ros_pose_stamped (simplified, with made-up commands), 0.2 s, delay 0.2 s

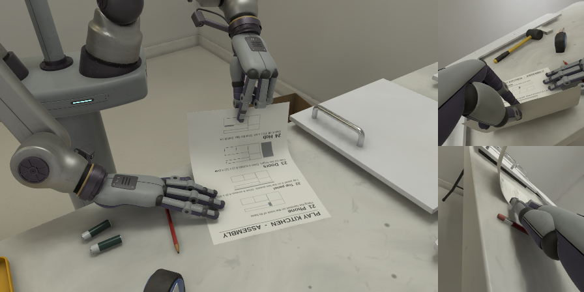R 515 255 692, 7 29 -95, 15 94 30, 33, tips 61 115 82, 33 158 106, 5 170 111, -22 161 105. L 405 434 847, 20 -20 -96, -95 -27 -14, 0, tips 18 -42 138, 23 -57 139, 6 -38 99, -11 -31 88. Camera 1000 293 1222, -79 12 -60, 18 98 -4
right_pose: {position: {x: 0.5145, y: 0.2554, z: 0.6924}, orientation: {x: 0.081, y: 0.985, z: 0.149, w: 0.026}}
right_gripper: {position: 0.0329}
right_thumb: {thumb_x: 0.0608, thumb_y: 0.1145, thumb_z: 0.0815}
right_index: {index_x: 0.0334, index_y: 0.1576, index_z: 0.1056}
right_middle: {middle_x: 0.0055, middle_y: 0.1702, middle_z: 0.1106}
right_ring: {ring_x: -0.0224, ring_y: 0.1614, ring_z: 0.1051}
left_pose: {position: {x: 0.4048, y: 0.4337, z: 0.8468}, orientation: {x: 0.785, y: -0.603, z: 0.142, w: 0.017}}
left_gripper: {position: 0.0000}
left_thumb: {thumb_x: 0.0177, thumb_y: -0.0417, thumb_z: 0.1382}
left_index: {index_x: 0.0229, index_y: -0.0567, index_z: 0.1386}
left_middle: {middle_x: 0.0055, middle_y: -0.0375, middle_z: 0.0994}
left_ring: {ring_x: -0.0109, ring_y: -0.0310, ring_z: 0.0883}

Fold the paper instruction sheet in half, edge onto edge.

right_pose: {position: {x: 0.5118, y: 0.2540, z: 0.6867}, orientation: {x: 0.082, y: 0.987, z: 0.133, w: 0.023}}
right_gripper: {position: 0.0184}
right_thumb: {thumb_x: 0.0608, thumb_y: 0.1146, thumb_z: 0.0814}
right_index: {index_x: 0.0334, index_y: 0.1568, index_z: 0.1078}
right_middle: {middle_x: 0.0055, middle_y: 0.1620, middle_z: 0.1194}
right_ring: {ring_x: -0.0223, ring_y: 0.1617, ring_z: 0.1050}
left_pose: {position: {x: 0.4722, y: 0.4358, z: 0.8684}, orientation: {x: 0.804, y: -0.582, z: 0.079, w: 0.097}}
left_gripper: {position: 0.0004}
left_thumb: {thumb_x: 0.0176, thumb_y: -0.0550, thumb_z: 0.1346}
left_index: {index_x: 0.0219, index_y: -0.0458, index_z: 0.1346}
left_middle: {middle_x: 0.0055, middle_y: -0.0357, middle_z: 0.0946}
left_ring: {ring_x: -0.0109, ring_y: -0.0300, ring_z: 0.0843}
